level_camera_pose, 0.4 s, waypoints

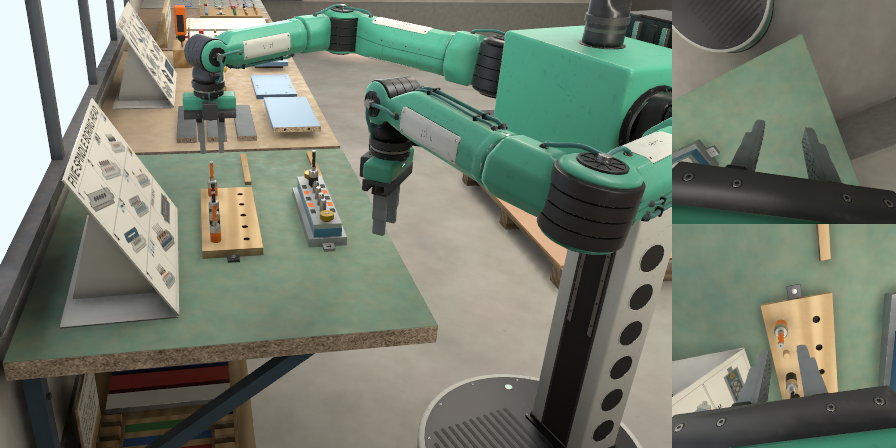R -257 539 1410, 1 100 0, 98 -1 19, 29. L 100 508 1009, 0 100 -1, -42 -1 -91, 42. Base. Camera 675, 2 46 89, 100 -4 0
R436635602501600500598499519029 L525627502500600499458499409042 B500500500

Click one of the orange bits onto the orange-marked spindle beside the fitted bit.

R435652603500600500598500519029
